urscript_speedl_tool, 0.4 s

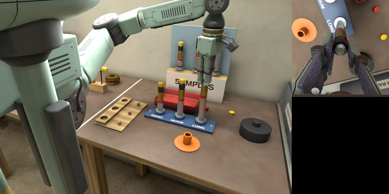R 209 280 666, 0 100 1, 72 0 69, 22. Base. Camera 1236, 0 47 88, 100 1 0

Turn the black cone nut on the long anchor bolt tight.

speedl(in_tool([-0.001, 0.000, 0.000, -0.01, -0.01, 2.23]), a=5)
rq_move(254)
set_base([0.000, 0.000, 0.000])
